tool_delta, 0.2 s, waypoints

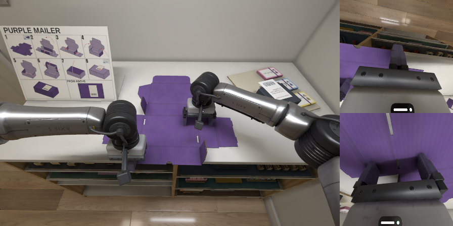R 112 508 355, 0 100 -9, -100 0 2, 94. L -115 461 164, 0 97 -26, -100 0 2, 0. Base. Head 1 52. Camera 524, 0 79 61, 100 0 0

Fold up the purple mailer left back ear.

R499500516500501501501 L486501511500500500501 B500500500 E501500
